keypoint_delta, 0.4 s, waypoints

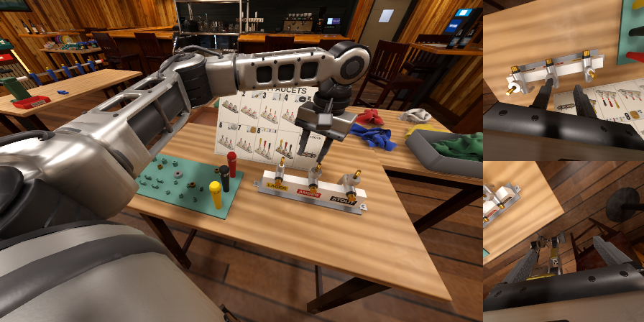R 422 140 35, 0 100 0, 82 0 -57, 110. L 185 272 333, 0 100 0, -75 0 66, 41. Base. Head 34 42. Camera 451, 0 67 74, 100 0 0

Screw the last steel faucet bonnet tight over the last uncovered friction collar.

R500500500 L372508523487499477512499523 B500500500 E499500
